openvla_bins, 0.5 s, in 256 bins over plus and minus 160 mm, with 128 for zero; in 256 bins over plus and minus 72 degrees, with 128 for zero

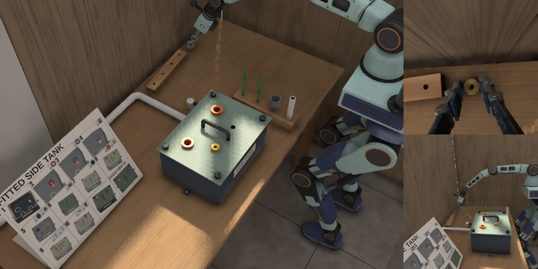R -42 -404 1982, -40 44 81, 39 -72 58, 30. Base. Camera 1324, -1 -63 -78

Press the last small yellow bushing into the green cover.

128 128 128 128 128 128 3 128 128 128
